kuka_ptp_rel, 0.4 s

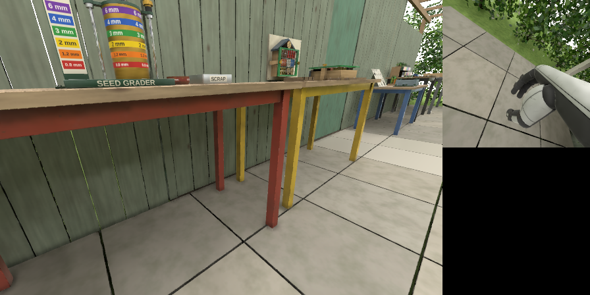R joints -82 8 110 -14 29 2, 135 601 543, 0 0 -100, 21 98 0, 44, tips 21 34 176, 34 100 178, 9 100 178, -14 57 94, -30 55 85. Torso joints 27. Base. Camera 147 -630 807, 69 -64 -33, -69 -73 -2

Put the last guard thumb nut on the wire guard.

PTP_REL {A1 2.84, A2 2.26, A3 5.32, A4 -24.30, A5 -3.87, A6 36.29}
GRIP(49.7)
